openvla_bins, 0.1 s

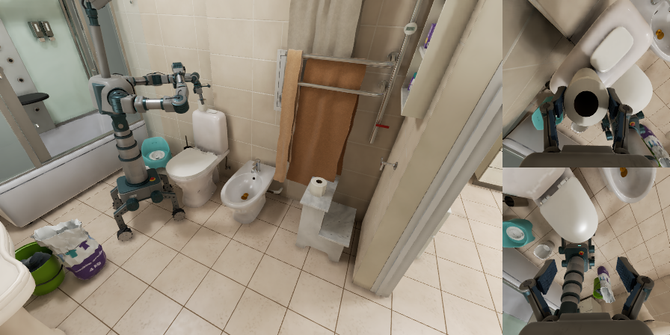R -487 -478 1695, -1 82 58, 50 50 -70, 96. L -433 -585 2121, 17 78 60, 22 57 -79, 65. Base. Camera 1621, 1 -82 -58

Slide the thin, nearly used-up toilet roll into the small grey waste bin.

128 128 128 128 128 128 255 120 124 122 128 131 132 148 128 128 128
